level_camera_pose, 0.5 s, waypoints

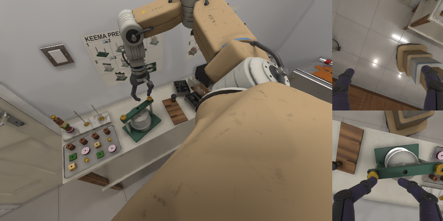R -114 431 431, 0 100 -1, -78 -1 -63, 39, tips 0 -28 146, 0 28 147. L -507 315 -239, 0 100 0, 56 0 83, 126, tips 0 75 146, 0 -74 147. Base. Head -56 52. Camera 660, 0 79 62, 100 0 0
R471608358500600499422499437039t500500500i500500500 L373579190500600500556500583126t500500500i500500500 B500500500 E500500

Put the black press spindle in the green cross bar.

R495606381499600499478499402045t500497500i500502500
